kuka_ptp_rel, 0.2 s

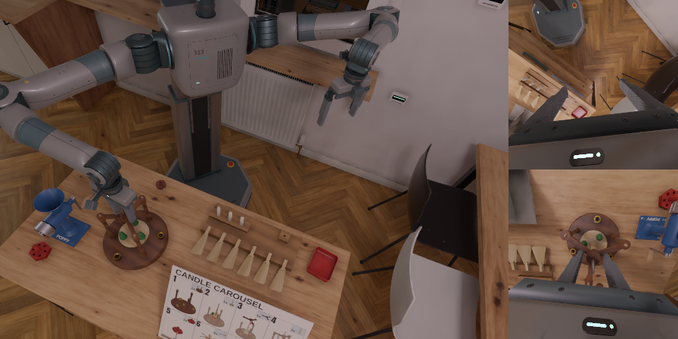R joints 98 77 -105 118 -92 82 94, 478 -454 203, 0 0 -100, -80 -60 0, 50. L joints 116 58 -96 117 109 -98 59, 500 317 405, 0 0 -100, 0 100 0, 128. Torso joints 785. Base. Camera 1081 -379 1185, -50 33 -80, 44 89 10

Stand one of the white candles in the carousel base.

R: PTP_REL {A1 0.78, A2 0.15, A3 0.60, A4 0.22, A5 0.76, A6 1.13, A7 -0.02}
